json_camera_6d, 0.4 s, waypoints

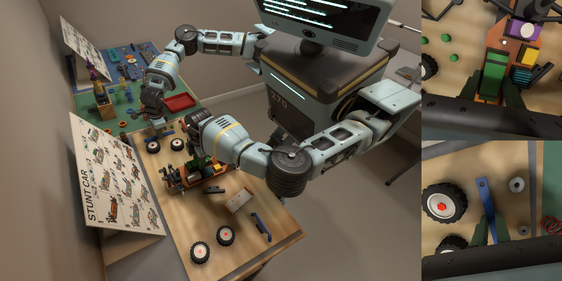R -234 -25 995, -4 67 74, -47 -66 58, 15. L -46 80 839, -4 68 73, 47 66 -59, 43. Base. Camera 742, 4 -68 -73
{"right": {"position": [-0.234, -0.025, 0.995], "rotation": [-0.880, 0.326, -0.345, -0.473, -0.662, 0.581], "gripper": 0.015}, "left": {"position": [-0.046, 0.080, 0.839], "rotation": [0.882, -0.324, 0.344, 0.471, 0.659, -0.586], "gripper": 0.043}, "base": [0.000, 0.000, 0.000]}

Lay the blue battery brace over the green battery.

{"right": {"position": [-0.206, -0.040, 0.944], "rotation": [-0.880, 0.327, -0.345, -0.473, -0.662, 0.581], "gripper": 0.000}, "left": {"position": [-0.050, 0.075, 0.797], "rotation": [0.739, -0.509, 0.442, 0.666, 0.653, -0.360], "gripper": 0.030}, "base": [0.000, 0.000, 0.000]}
